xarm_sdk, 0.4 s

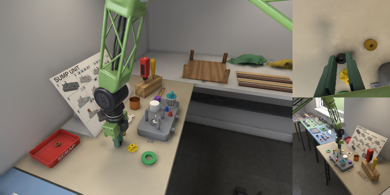R 805 188 7, 0 0 -100, 37 -93 0, 20. Camera 387 480 546, 56 -63 -53, -75 -66 -2
arm.set_servo_cartesian([805.0, 187.6, 7.5, 179.9, -0.1, 21.4])
arm.set_gripper_position(167)

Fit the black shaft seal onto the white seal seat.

arm.set_servo_cartesian([794.2, 154.3, 72.1, 179.9, -0.1, 21.4])
arm.set_gripper_position(97)
